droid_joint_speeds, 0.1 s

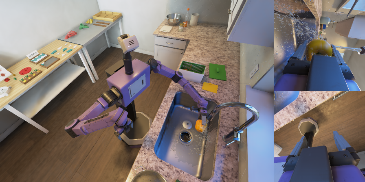R joints 158 90 54 132 -5 -150 108, 324 -335 1159, 0 0 -100, 0 -100 0, 94. L joints 52 37 116 57 -2 -57 -6, 676 150 949, 43 -90 -7, -4 -9 99, 78. Torso joints 792. Base. Camera 639 -480 1945, -48 43 -76, 73 68 -7

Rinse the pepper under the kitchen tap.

[0.01, -0.02, 0.01, -0.01, 0.04, -0.02, 0.02, 0.00, -0.16, -0.13, 0.45, -0.07, -0.41, -0.23, -1.60, 0.24, -0.008, 0.000, 0.000, 0.00]
